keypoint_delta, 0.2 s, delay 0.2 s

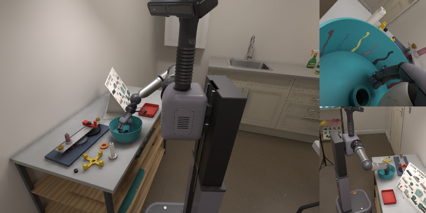R -189 647 884, 0 100 0, -68 0 -74, 52, tips 13 7 104, 20 72 105, 5 71 105, -9 34 55. Base. Camera 688, 2 47 88, 100 -3 0

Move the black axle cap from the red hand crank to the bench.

R446430501483500499517499502t500506500i500492500m500493500r500500500 B500500500
